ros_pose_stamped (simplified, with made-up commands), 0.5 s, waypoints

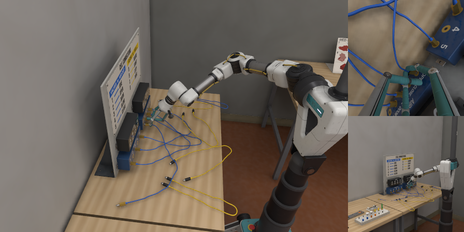R 683 -433 46, 49 -9 -87, 85 -15 50, 24, tips 0 41 169, 7 2 198, -7 2 198. Base. Camera 662 789 1052, -7 -79 -61, -100 7 3
pose: {position: {x: 0.6825, y: -0.4333, z: 0.0465}, orientation: {x: 0.741, y: 0.620, z: 0.165, w: 0.199}}
gripper: {position: 0.0237}
thumb: {thumb_x: 0.0000, thumb_y: 0.0407, thumb_z: 0.1694}
index: {index_x: 0.0069, index_y: 0.0015, index_z: 0.1985}
middle: {middle_x: -0.0067, middle_y: 0.0022, middle_z: 0.1980}
base: {forward: 0.0000, left: 0.0000, turn_left: 0.000}

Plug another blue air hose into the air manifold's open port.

pose: {position: {x: 0.6895, y: -0.4343, z: 0.0471}, orientation: {x: 0.741, y: 0.616, z: 0.170, w: 0.206}}
gripper: {position: 0.0448}
thumb: {thumb_x: 0.0000, thumb_y: 0.0412, thumb_z: 0.1697}
index: {index_x: -0.0227, index_y: -0.0023, index_z: 0.1860}
middle: {middle_x: 0.0233, middle_y: 0.0018, middle_z: 0.1859}
base: {forward: 0.0000, left: 0.0005, turn_left: 0.000}
